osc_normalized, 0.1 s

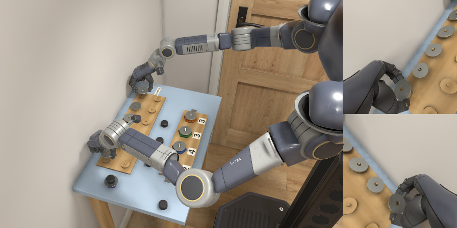R 684 -215 57, 0 0 -100, 96 30 0, 42, tips 15 18 125, 24 75 125, 6 74 125, -10 40 61, -21 40 55. L 682 148 58, 0 0 -100, -91 42 0, 42, tips 15 -18 124, 23 -75 125, 6 -75 125, -10 -40 61, -21 -40 55. Base. Camera 257 710 935, 21 -67 -72, -95 -30 0

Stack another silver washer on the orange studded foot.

[-0.096, 0.027, 0.033, -0.001, -0.001, 0.023, 0.44, 0.000, 0.000, 0.000, 0.000, 0.000, 0.000, 0.000, 0.000, 0.000, 0.000, 0.000, 0.000, 0.000, 0.000, 0.000, -0.093, -0.050, 0.031, 0.000, -0.002, -0.019, 0.43, 0.000, 0.000, 0.000, 0.000, 0.000, 0.000, 0.000, 0.000, 0.000, 0.000, -0.003, -0.009, -0.001, -0.004, -0.010, 0.000, 0.000, 0.000]
